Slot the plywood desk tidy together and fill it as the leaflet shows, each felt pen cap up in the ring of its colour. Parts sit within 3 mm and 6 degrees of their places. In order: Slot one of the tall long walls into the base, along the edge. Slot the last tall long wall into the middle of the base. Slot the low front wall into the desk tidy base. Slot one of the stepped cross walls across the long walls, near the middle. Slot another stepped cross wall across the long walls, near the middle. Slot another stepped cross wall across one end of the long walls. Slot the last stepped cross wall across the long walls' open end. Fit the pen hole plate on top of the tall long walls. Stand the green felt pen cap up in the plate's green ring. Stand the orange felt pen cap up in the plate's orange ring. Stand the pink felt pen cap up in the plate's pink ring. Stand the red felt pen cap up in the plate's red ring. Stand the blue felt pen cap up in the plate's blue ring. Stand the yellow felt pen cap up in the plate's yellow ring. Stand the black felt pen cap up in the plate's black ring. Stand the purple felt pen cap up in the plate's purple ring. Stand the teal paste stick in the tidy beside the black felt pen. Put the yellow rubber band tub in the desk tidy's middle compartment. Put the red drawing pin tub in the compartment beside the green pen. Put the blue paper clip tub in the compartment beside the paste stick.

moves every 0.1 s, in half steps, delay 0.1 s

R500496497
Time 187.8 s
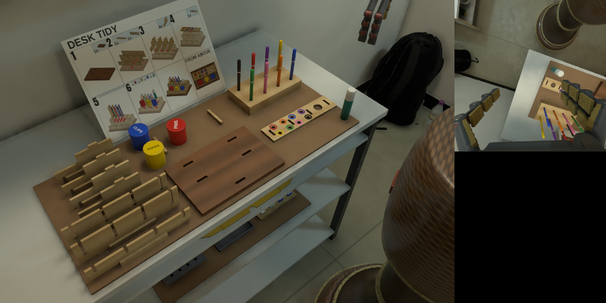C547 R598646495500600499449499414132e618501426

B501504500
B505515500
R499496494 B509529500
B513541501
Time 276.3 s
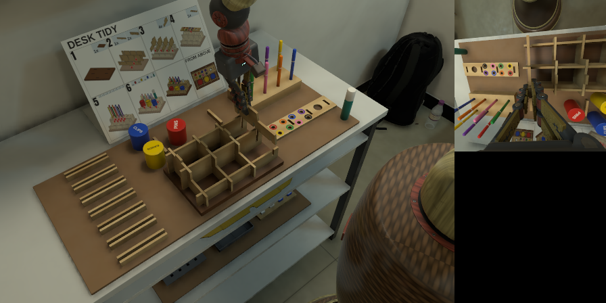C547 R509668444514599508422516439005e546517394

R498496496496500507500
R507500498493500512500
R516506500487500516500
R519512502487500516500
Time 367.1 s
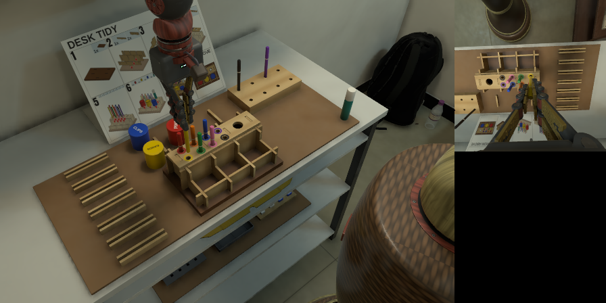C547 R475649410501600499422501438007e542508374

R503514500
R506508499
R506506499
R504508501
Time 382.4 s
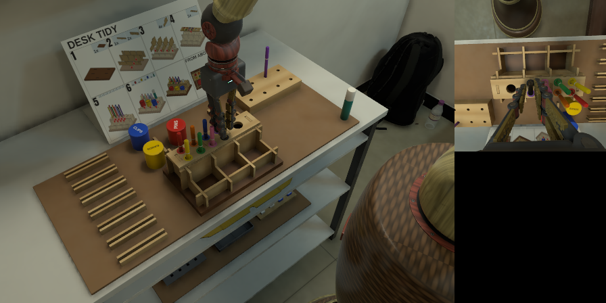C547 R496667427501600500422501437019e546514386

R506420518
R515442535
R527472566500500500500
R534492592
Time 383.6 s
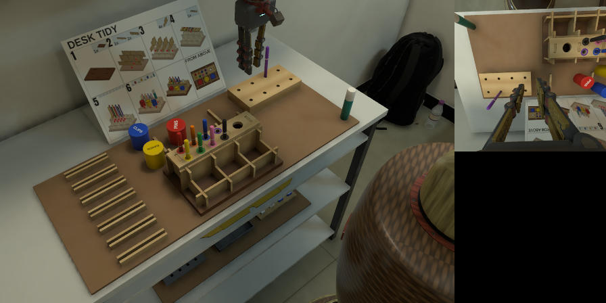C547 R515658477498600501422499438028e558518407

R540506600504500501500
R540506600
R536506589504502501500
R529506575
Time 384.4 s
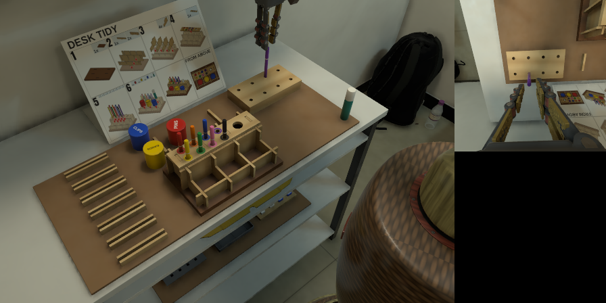C547 R527661510496600503421499438028e564533426

hold
hold
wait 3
R498496496
hold
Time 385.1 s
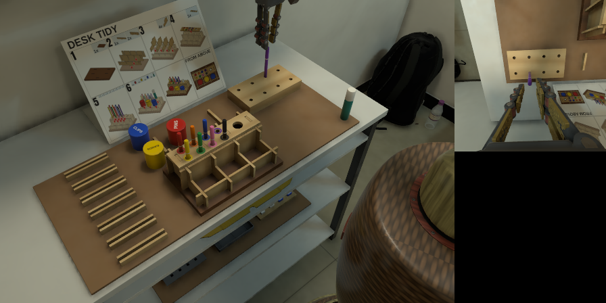C547 R527661510496600504421499438028e564533426

hold
hold
R503502497497500497500
R504512495494500495500
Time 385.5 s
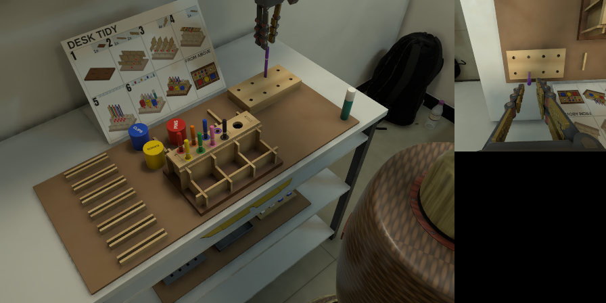C547 R526661510496600504421500438028e564533426

R501532496494500495500
R501548496
R501550496498500499500
R501540496
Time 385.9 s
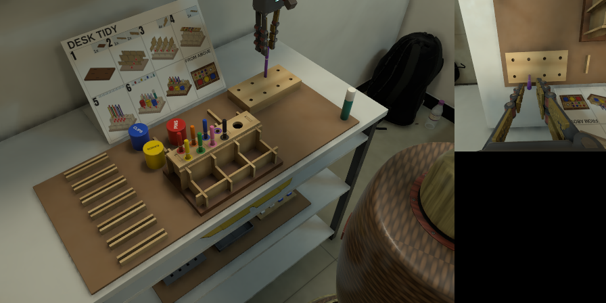C547 R527668510500600500421499438028e562539430

R501528496
R503514497
R503504497
hold
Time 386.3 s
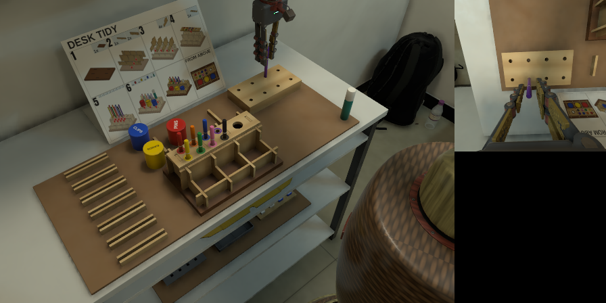C547 R527675510500600499421499438028e561544432

R500496497
R500496497500500500472
hold
hold
hold
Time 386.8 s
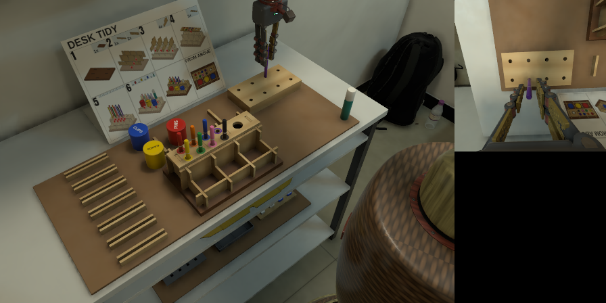C547 R527676509500600499421499438028e561544432

hold
hold
hold
hold
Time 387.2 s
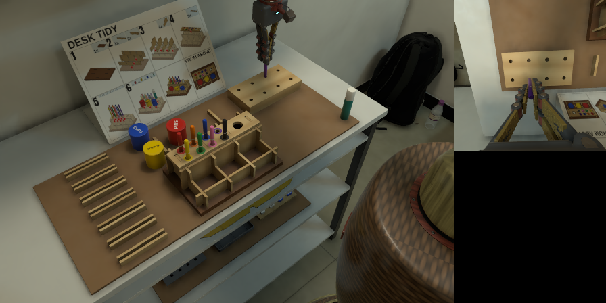C547 R527676510500600499421500438008e561544432

hold
hold
hold
hold
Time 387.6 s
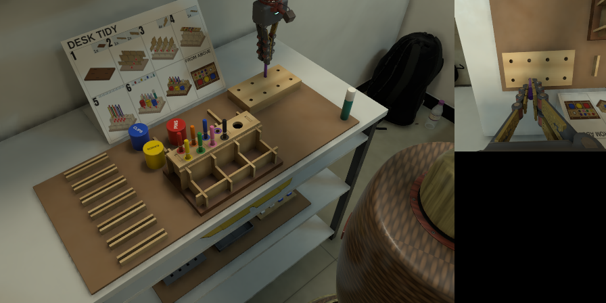C547 R527676510500600500421500438007e561544432

R498480496
R498464496
R497438495
R496424489
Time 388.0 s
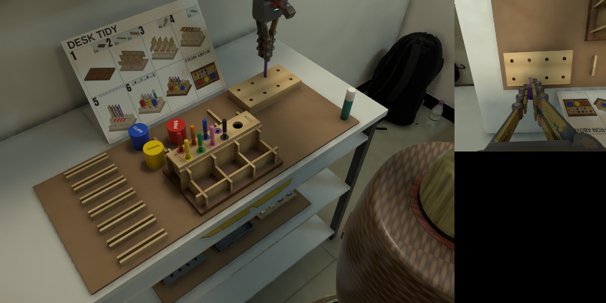C547 R527672510501600500421501438007e561542431

R489434473
R483456455
R472472433
R463472416
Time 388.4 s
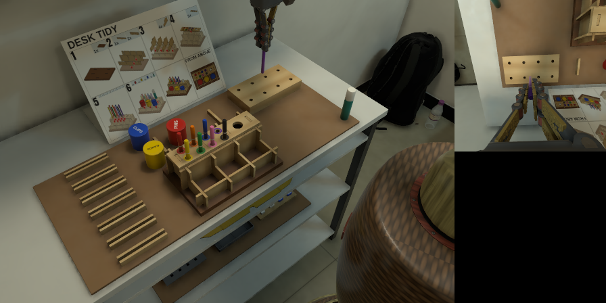C547 R524660503500600500421500438007e561533425

R459470402
R458468399
R459468402
R459468405
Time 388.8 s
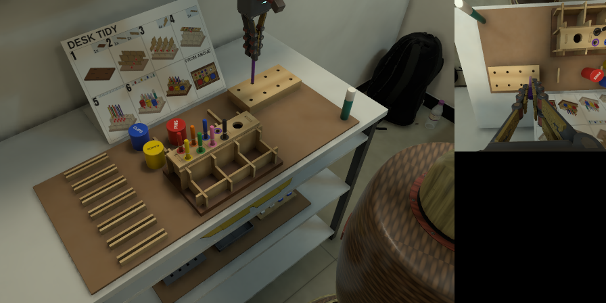C547 R515655482500600500421500438007e558522413

R459468405
R459468402
R459468402
R457468403
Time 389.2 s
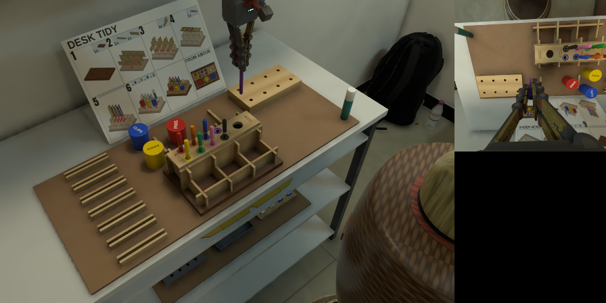C547 R506648462500600500421500438007e556513400

R456476402
R456484402
R461490412
R470492426
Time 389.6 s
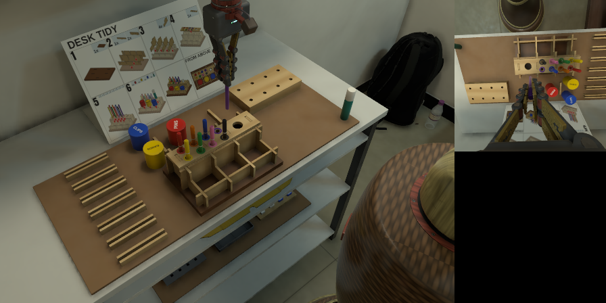C547 R497644441500600500421501438007e554507387

R479496450497498500500
R488498470
R496498486
hold
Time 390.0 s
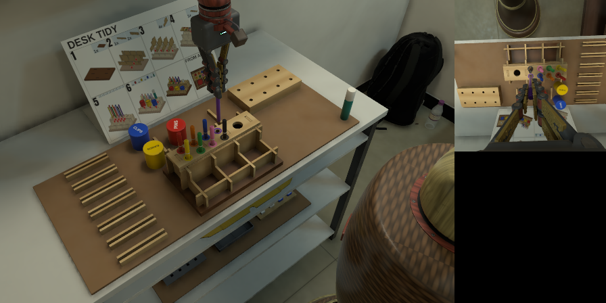C547 R492644431501600500422500438007e553505382

R503496500
hold
hold
hold
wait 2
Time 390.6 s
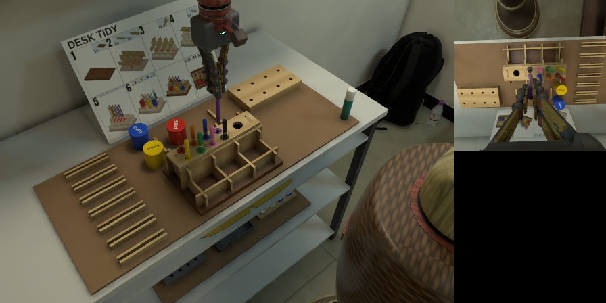C547 R492644431500600499422500438007e553505382

R504498501
hold
hold
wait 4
R495520506
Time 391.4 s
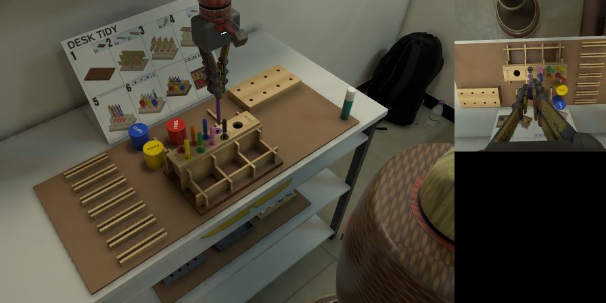C547 R493644432500600499422500438007e553505382

R491540511498502499500
R494544508
R499528504
R504514498
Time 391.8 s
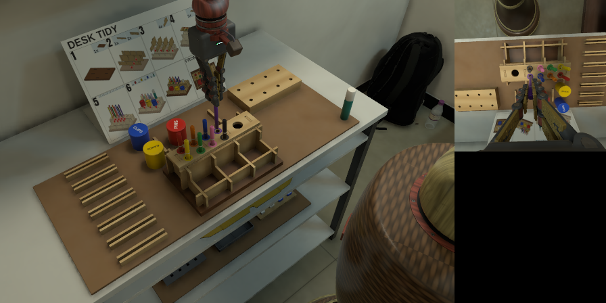C547 R491652433502600498421500438007e549510385

R505506497
R504506498
R500508500
R500506500
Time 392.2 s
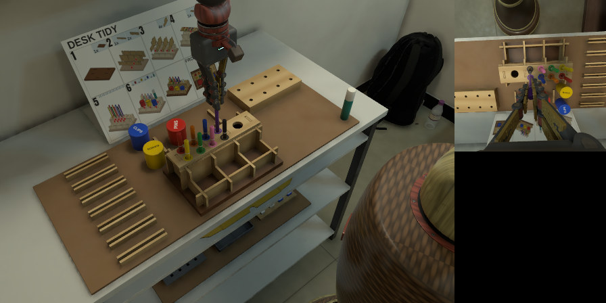C547 R491655433501600499421500438007e548511386

hold
hold
hold
hold
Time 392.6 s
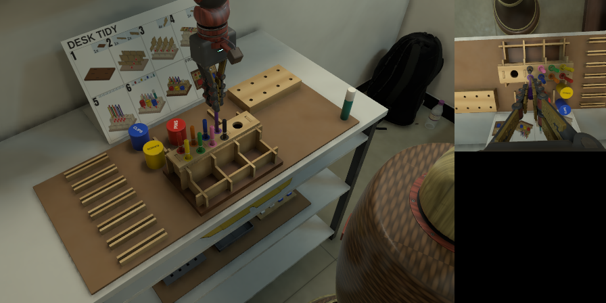C547 R491655433501600499421500438007e547511387

R503516500
R503536500
R501554498
R501560498
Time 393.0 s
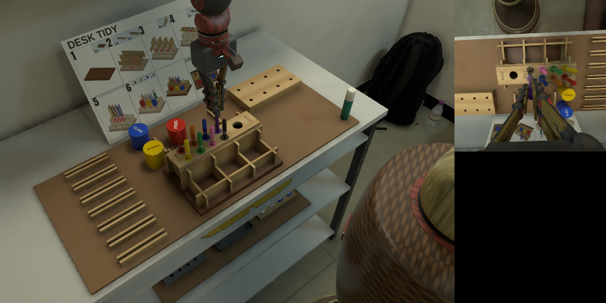C547 R491661433501600498421500438007e546513388

R503556497
R503540500
R503524500
R504514498
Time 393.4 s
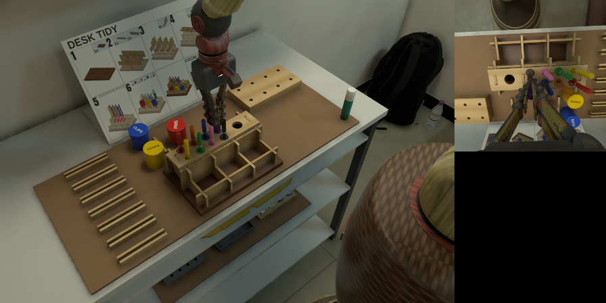C547 R491672433501600498421500438007e541520392

R501504498
hold
hold
R501498498500500500512
hold
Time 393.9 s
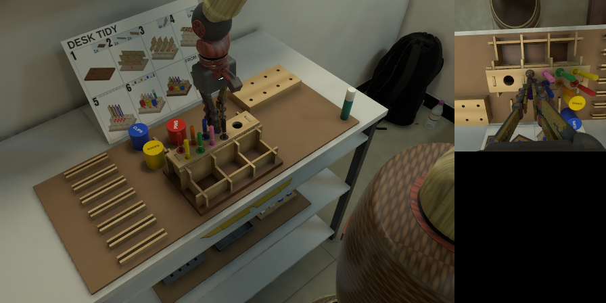C547 R491673433501600499421500438007e540521392

hold
hold
hold
R503498500
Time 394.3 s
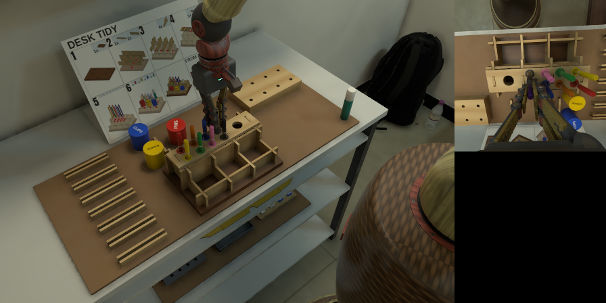C547 R491674433501600499421500438014e540522392

hold
hold
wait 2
R501482498
R501466498
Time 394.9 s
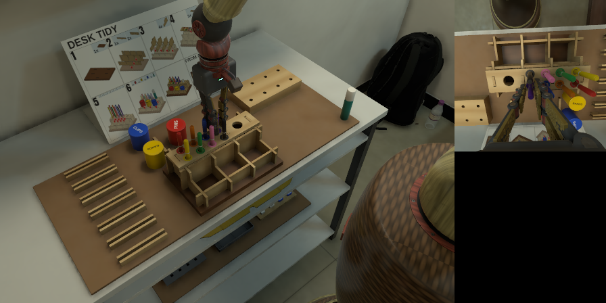C547 R491673433501600498421500438019e541521392

R502438501
R504420501
R510418503
R522434508500500500527
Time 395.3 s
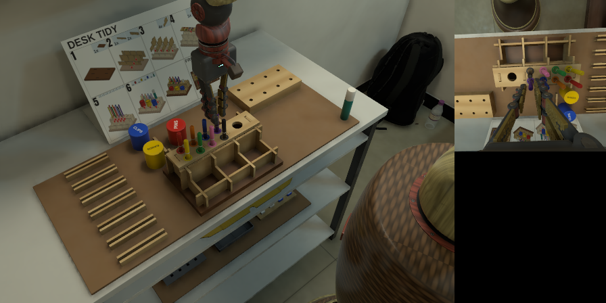C547 R491662433501600499421500438019e545515389

R544464518
R568490527
R587506532
R596512537
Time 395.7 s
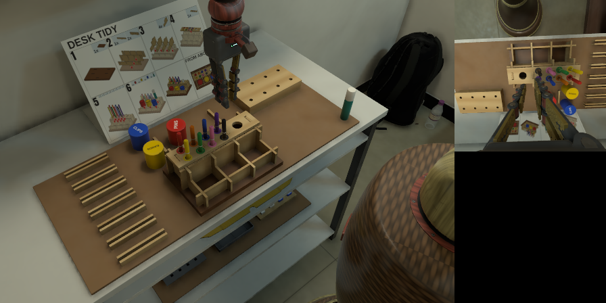C547 R500654437501600499421500438021e553509387

R599514540
R599514537
R597514536
R597514536
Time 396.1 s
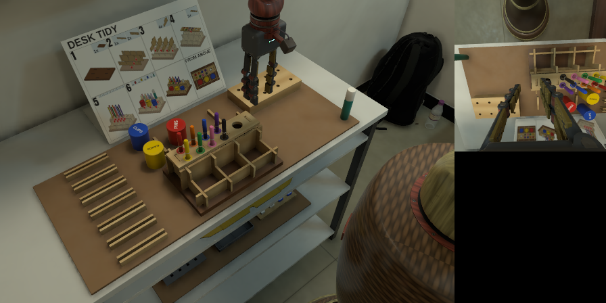C547 R521657445500600498421499438046e562508392

R598514538
R599514537
R599514537
R597514536504500498500
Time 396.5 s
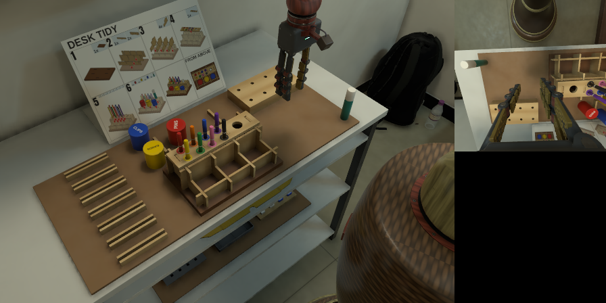C547 R542661453500600498421499438046e571509398

R597514536
R597514536
R597514536
R596514534
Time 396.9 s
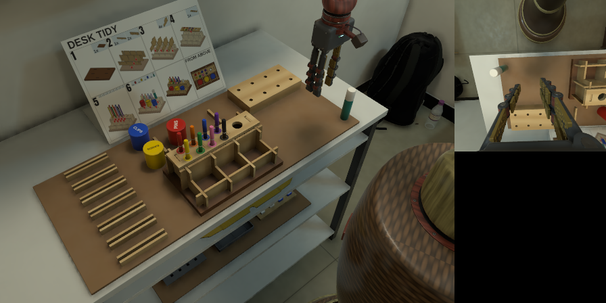C547 R562665462500600499421499438046e581510403

R586512531
R571508527
R549504516
R529502508
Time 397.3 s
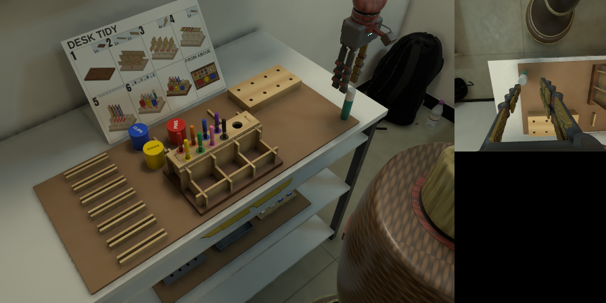C547 R581668469499600499421499438046e590513409

R512498504
hold
hold
hold
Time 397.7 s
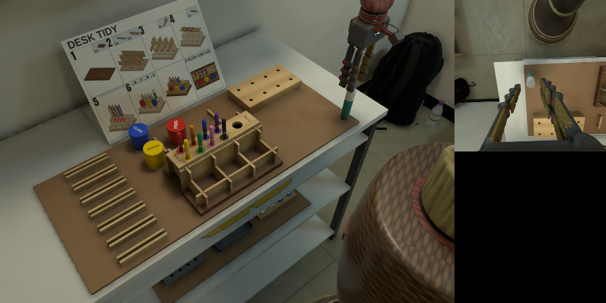C547 R584668470500600500421500438046e591514410

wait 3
R501496496
hold
R500496497
hold
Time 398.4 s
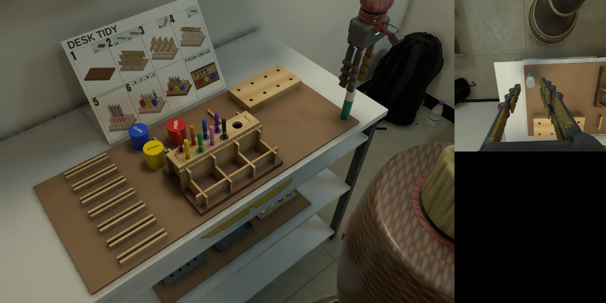C547 R584668470500600500421500438046e591514410

hold
R501508496
R499522494500500503500
R499534494
R500538497
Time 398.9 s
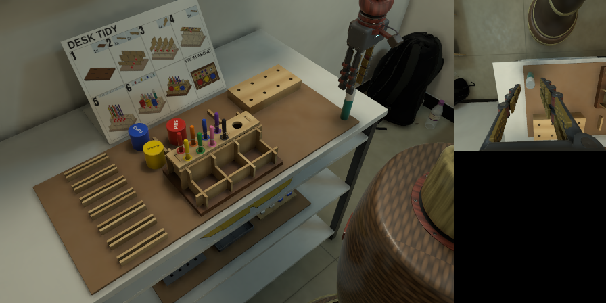C547 R584671470500600500421500438046e591515411

R501530496
R500516497
R500504497
hold
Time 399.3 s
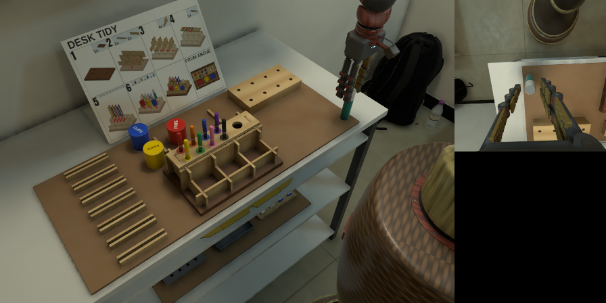C547 R584678470499600499421499438046e591520415

hold
R501496498500500500460
R501498498500500500460
R500498497500500500460
R501496496
